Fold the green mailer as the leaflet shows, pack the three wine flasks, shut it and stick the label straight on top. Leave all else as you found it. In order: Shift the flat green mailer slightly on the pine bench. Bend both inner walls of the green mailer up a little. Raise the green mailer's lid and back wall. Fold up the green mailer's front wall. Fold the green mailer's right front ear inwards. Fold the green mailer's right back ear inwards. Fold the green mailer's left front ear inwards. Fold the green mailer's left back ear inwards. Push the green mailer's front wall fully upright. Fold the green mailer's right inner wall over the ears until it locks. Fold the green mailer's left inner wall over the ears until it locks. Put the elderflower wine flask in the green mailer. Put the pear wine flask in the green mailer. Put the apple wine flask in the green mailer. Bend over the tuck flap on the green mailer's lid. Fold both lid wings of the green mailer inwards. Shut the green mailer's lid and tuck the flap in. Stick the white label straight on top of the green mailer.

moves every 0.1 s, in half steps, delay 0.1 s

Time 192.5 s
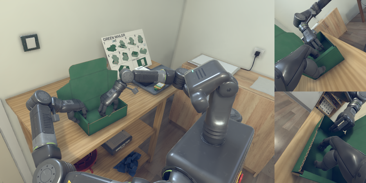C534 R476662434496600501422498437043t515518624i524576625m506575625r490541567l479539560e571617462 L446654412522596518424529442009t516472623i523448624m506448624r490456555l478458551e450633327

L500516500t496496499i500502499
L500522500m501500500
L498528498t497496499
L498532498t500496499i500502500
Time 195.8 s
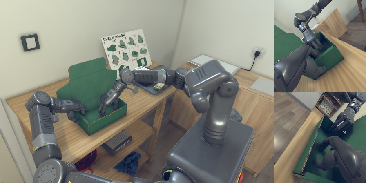C534 R476662434496600501422498437042t515519624i523576625m506575625r490541567l479539560e571617462 L446655412523595519424530442005t516472624i523450625m506452624r490456555l478458550e450634327

Lt500489498
hold
hold
L502538498
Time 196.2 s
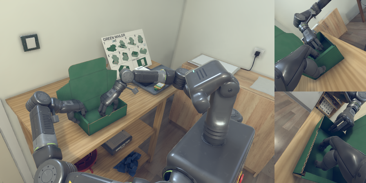C534 R476662434496600501422498437042t515519624i523576625m506575625r490541567l479539560e571617462 L446655412522596519424529443005t517472624i523450625m506452624r490456555l478458550e450634327

L502540498
hold
hold
L503538496492498497500t499490498m500502499
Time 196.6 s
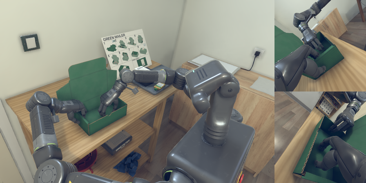C534 R476662434496600501422498437042t515519624i523576625m506575625r490541567l479539560e571617462 L446655412522596519424529443005t517472624i523450625m506452624r490456555l478458550e450634327

L501540496489498502500t499491498
L501540496487500506500i499503498
L499540496485500506500t499492498m499502499
L499540494485500506500
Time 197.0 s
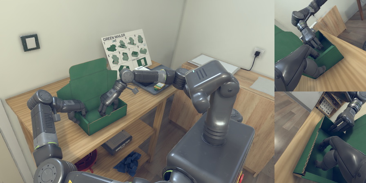C534 R476662434496600501422498437042t515519624i523576625m506575625r490541567l479539560e571617462 L446655412518597516423524441005t517471624i523450625m507451624r490456555l478458550e450633328

L497540493485500506500i499504499
L497540493487500504500
L497540493t499494499
L497540491
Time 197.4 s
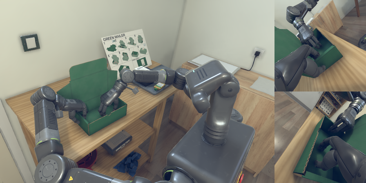C534 R477662434496600501422498437042t515519624i523576625m506575625r490541567l479539560e571617462 L446656412512599510421515441005t517470623i524448626m506450624r490457553l478458550e450631329

L497540491
hold
hold
L497542491
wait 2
L497542491492498497500
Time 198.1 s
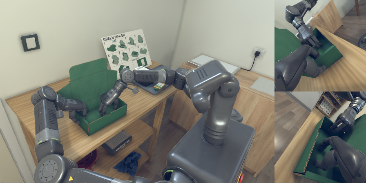C534 R477662434496600501422498437042t515519624i523576625m506575625r490541567l479539560e571617462 L446656412511599510421515441005t517470624i524449626m506450624r490457553l478458550e450631329

hold
hold
L495540491t499491498i498506498m500504498r500500503l501500501
L495532491t501479493i497512495m499510495r500501504l501501502
L497526493t503467486i495518491m499515491
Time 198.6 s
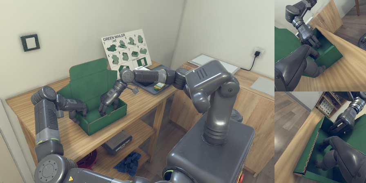C534 R477662434496600501422498437042t515519624i523576625m506575625r490541567l479539560e571617462 L446656412511599510421515440005t517469624i523449626m506450624r490457553l478458551e450631329

L497522493t503466484i495519490m500516490l501500501
L497518493t503465483i494521490m501518489r499500503l500499500
L497516493
L497514493
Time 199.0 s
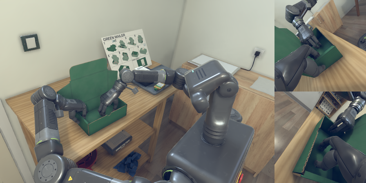C534 R476662434496600501422498437042t515519624i523576625m506575625r490541567l479539560e571617462 L445656412511599509421514440003t517468623i524449626m505451625r490457554l478458552e450631329

Lr500500502
hold
hold
L499512494
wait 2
L499506496t501481494i498511496m500510495r500500501
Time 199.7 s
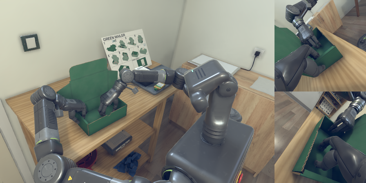C534 R476662435496600501422498437042t515519624i523576625m506575625r490541567l479539560e571617462 L445656411511599509421514440003t516468623i523449626m506451625r490457554l478458552e450631329

L499500496t500499500i500501500m500501500
L500498498t500501500i499499500m499499500
L502498498t500500499i500497500m498498499
L500496498t500500499i500496500m499498499
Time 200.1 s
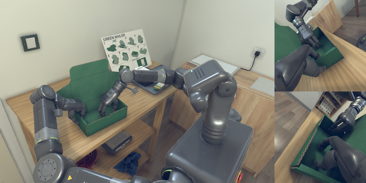C534 R476662434496600501422498437042t515519624i523576625m506575625r490541567l479539560e571617462 L445656411512599507422514439007t517471624i523449626m506449625r490457555l478458552e450631329

L501492496t500501499i501492501m499497500
L501490496t499505500i500486500m499488501r500502504l501502502
L500490498i501483498m500488501l500501503
Lt499502501i500491498r500502507l501502505
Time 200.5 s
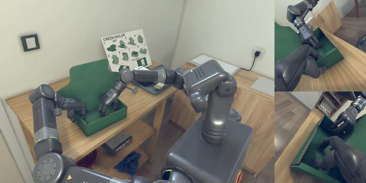C534 R476662434496600501422498437042t515519624i523576625m506575625r490541567l479539560e571617462 L445654411512599507422514439018t516474623i523441627m505442625r490458557l478459553e450630329

Lt499498501i500497499m501497500r500500504l500500503
L502498498t499496501r500500502l500500503
Lt500495500r500500502l500500502
R500496498t500497500i500503500m500503500 L502494498t500501500i500497500m500496500
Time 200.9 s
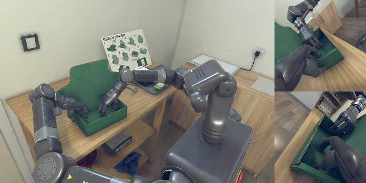C534 R476662434496600501422498437042t515519624i523576625m506575625r490541567l479539560e571617462 L445654411512599507422514439023t515473625i523435625m506436625r490459562l478460557e450630329

R500476498t500491500i500508500m500509500 L502468498t500508500i500491500m500490500r500500502l501500501
R499450496t500490500i500509500m500510500 L502438498t500509500i500490500m500490500r500500502l501500501
R503430494 L503424494500498500500m500493500
R507418493 L504426488500492500500
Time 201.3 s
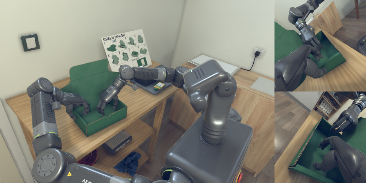C534 R476655434496600501422498437059t515510624i523584625m506584625r490541567l479539560e571614462 L445645411512599507422514439038t515480625i523426625m506427625r490459565l479460559e450626330

R511412494e499458496 L506436475502480500500r500501501l500501501
R519414497e507454497 L506454462502470500500e480496436
R542430513 L505470456502466500500
R568446531498498500500 L507478457502464500500
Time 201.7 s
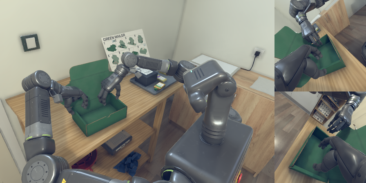C534 R479637434496600501422498437062t515508624i523585625m506586625r490541567l479539560e572606461 L445633405510599510433515427041t515481625i523425625m506425625r490460566l478461560e447623323

R586468546 L511488459502464500500
R591480553498498500500e580508519 L510488461502466500500
R592486555496498499500e581510515 L509488459502466498500
R593486553e584508509 L507490459502466498500
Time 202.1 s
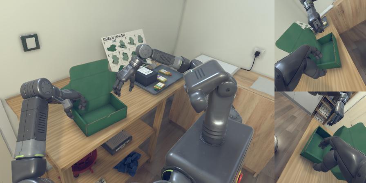C534 R497630444496600500423497436062t515508624i523585625m506586625r490541567l479539560e587605465 L447630396507599514455516412041t515481625i523425625m506425625r490460566l478461560e445624306

R595486552 L507490457502464500500
R593486552496498499500 L509488457502466500500
R593488553 L509488459502466498500
R585488550 L508488461502466498500
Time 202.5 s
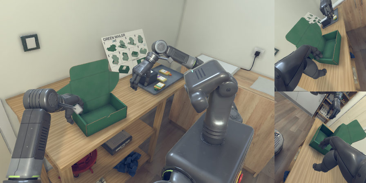C534 R518627455495600498424495435062t515508624i523585625m506586625r490541567l479539560e605607467 L448628387503598517479517404041t515481625i523425625m506425625r490460566l478461560e445624292

R554490531 L507488459500464500500
L507488457500466500500
R500500498 L507490457502466500500
R498500498 L507488459502464500500
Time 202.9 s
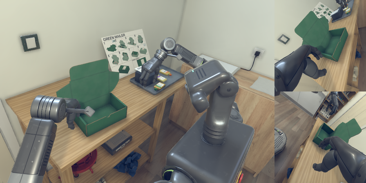C534 R527626461496600497424495435062t515508624i523585625m506586625r490541567l479539560e614609466 L449626378498598518506518402041t515481625i523425625m506425625r490460566l478461560e447622280

L507488459502464500500
L509488459502466500500e515484460
L509488459502466500500e514484466
Re500494498 L507488459500466500500e510488473
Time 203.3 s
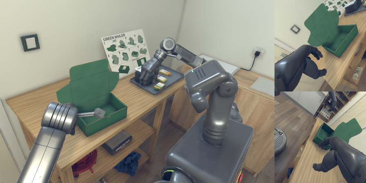C534 R527626461496600497424495435062t515508624i523585625m506586625r490541567l479539560e614609466 L450623370493598519531520407041t515481625i523425625m506425625r490460566l478461560e450619271

L507488459500464500500e510488477
L508488463502468500500
R502500498498500500500 L506492477500480500500
hold
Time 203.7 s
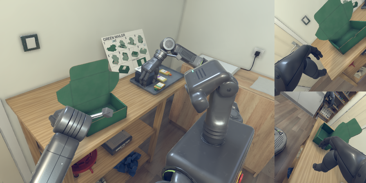C534 R527626461496600497424495435062t515508624i523585625m506586625r490541567l479539560e614608466 L451621361488598518553522418041t515481625i523425625m506425625r490460566l478461560e453617265

hold
L500500498500500500500
hold
hold
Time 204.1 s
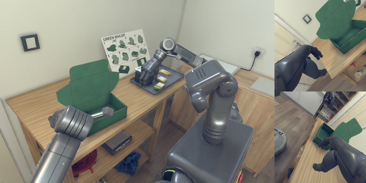C534 R527626461496600496424495435062t515508624i523585625m506586625r490541567l479539560e614608466 L451621361488598518555521419041t515481625i523425625m506425625r490460566l478461560e453616265

hold
L502498500
hold
R502496498
hold
